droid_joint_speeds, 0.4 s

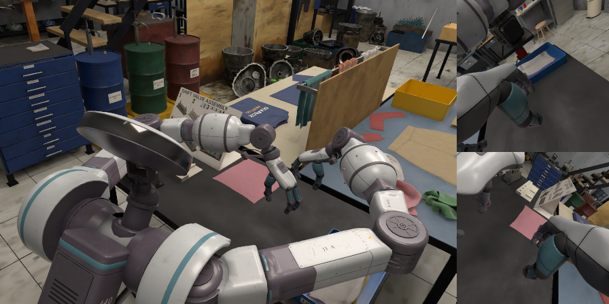R joints 131 50 -93 82 121 -67 -50, 825 -227 146, -1 -1 -100, 21 98 -1, 64, tips 21 16 153, 30 100 154, 6 100 155. L joints 124 20 -82 97 106 -64 -27, 647 -186 142, -1 -1 -100, 20 98 -1, 64, tips 21 -16 153, 30 -100 154, 5 -101 154. Torso joints 291. Base. Camera -274 -463 941, 74 40 -53, 50 -86 5

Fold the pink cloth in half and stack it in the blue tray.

[-0.03, -0.35, -0.01, -0.29, -0.01, 0.05, 0.04, 0.46, 0.000, 0.000, 0.000, 0.000, 0.000, 0.000, 0.000, 0.000, 0.000, -0.06, 0.21, 0.07, -0.10, 0.11, -0.14, -0.31, 0.46, 0.000, 0.000, 0.000, 0.000, 0.000, 0.000, 0.000, 0.000, 0.000, 0.000, 0.000, 0.000, 0.000]
